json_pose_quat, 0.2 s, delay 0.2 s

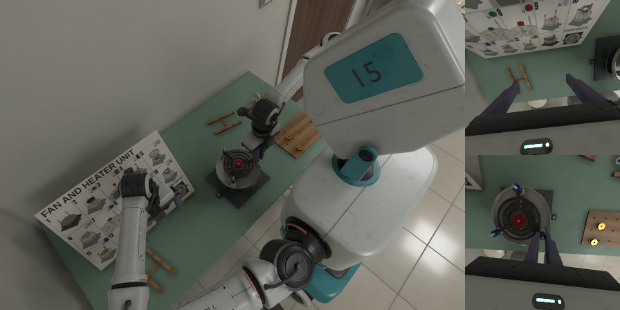R 352 -35 958, 0 0 -100, -9 -100 0, 15. L 391 363 999, 0 0 -100, 0 -100 0, 124. Camera 59 388 1809, 37 -37 -85, -71 -71 0
{"right": {"position": [0.352, -0.035, 0.958], "rotation": [0.000, 0.999, -0.043, 0.000], "gripper": 0.015}, "left": {"position": [0.391, 0.363, 0.999], "rotation": [0.000, 1.000, 0.002, 0.000], "gripper": 0.124}}

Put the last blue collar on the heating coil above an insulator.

{"right": {"position": [0.352, -0.035, 0.956], "gripper": 0.030}, "left": {"rotation": [0.001, 1.000, 0.003, 0.001]}}
